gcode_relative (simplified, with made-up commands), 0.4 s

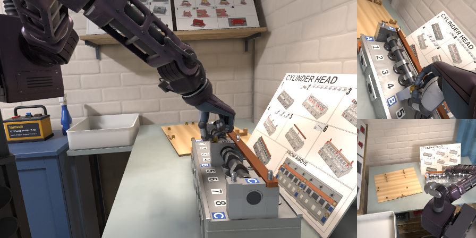R 238 -535 131, 0 0 -100, 94 -34 0, 3, tips 13 28 90, 17 49 92, 5 38 58, -8 35 52, -18 33 48. Base. Camera -203 -811 294, 74 64 -21, 65 -76 -5

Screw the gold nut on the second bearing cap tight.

G91 G1 X0.0 Y0.0 Z0.0 A0.0 B0.0 C0.0 S7.5
M100 (thumb) -0.8 -9.4 1.6
M100 (index) -2.1 11.5 2.0
